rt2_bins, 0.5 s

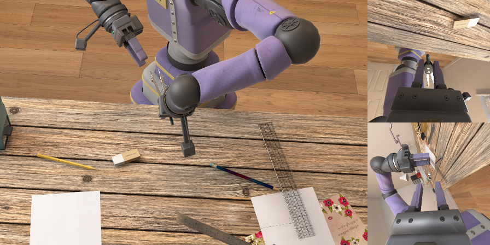R 247 82 176, 10 93 -36, -15 -35 -93, 26. L 277 213 129, -15 -36 -92, 82 -56 8, 18. Camera 784 704 1123, -43 -38 -82, -73 69 6

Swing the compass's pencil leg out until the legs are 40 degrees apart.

0 127 128 128 128 128 128 158 127 127 128 127 128 127 255
